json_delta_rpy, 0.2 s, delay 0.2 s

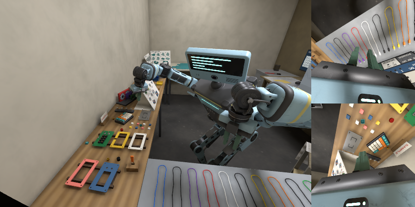R 628 -238 208, 4 -24 -97, 98 20 -1, 0. L 433 383 252, -1 0 -100, -34 94 0, 26. Base. Camera 855 658 645, -33 -82 -46, -93 38 -1

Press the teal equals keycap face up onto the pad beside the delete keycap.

{"right": {"position": {"x": -2.4, "y": 3.3, "z": -13.7}, "rotation": {"roll": 7.7, "pitch": 0.6, "yaw": -11.1}, "grip": 0.24}}
